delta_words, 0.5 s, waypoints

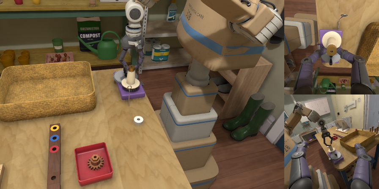R -32 292 1133, -15 7 -99, -93 33 16, 126, tips 0 -74 146, 0 74 147. L -5 488 779, 1 100 -1, -93 0 -37, 23, tips 0 20 145, 0 -20 146. Base. Camera 637, 5 63 77, 100 -8 0

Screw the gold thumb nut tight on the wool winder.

R right 0 tipaway 0 L left 1 down 1 near 1 tipaway 1 cw 63 close 15t500487495i500519492 B500500500
